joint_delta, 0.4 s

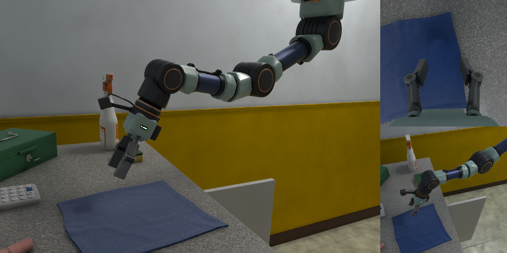R joints -13 59 40 -7 -72 -165, 722 138 990, 47 -1 -88, -2 -100 0, 60. Torso joints 293. Base. Camera 862 797 1235, -43 -88 -22, -90 43 3

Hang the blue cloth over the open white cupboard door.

R500501514501485498499 T459 B500500500
